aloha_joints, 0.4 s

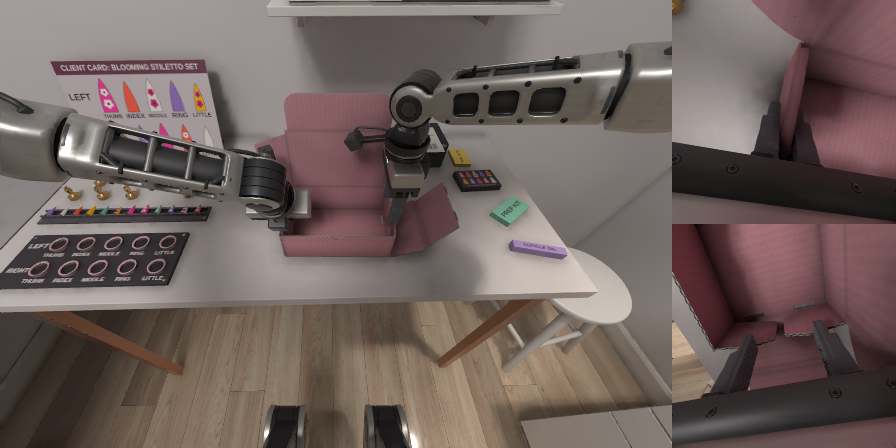R joints 97 27 -110 89 97 -74 -30, 478 -111 81, 1 0 -100, 100 0 1, 59. L joints 92 29 -117 108 51 -63 93, 487 100 34, 49 -1 -87, -1 -100 0, 10. Torso joints 384. Base. Head 0 50. Camera 115 0 452, 64 0 -77, 0 -100 0
[1.609, 0.513, -2.035, 1.880, 0.891, -1.099, 1.631, 0.09, 1.699, 0.476, -1.913, 1.557, 1.692, -1.286, -0.528, 0.53, 0.384, 0.000, 0.000, 0.000, -0.001, 0.874]

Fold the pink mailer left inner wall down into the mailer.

[1.601, 0.512, -2.037, 1.876, 0.871, -1.099, 1.640, 0.07, 1.711, 0.487, -1.902, 1.564, 1.713, -1.312, -0.524, 0.54, 0.383, 0.000, 0.000, 0.000, -0.001, 0.873]
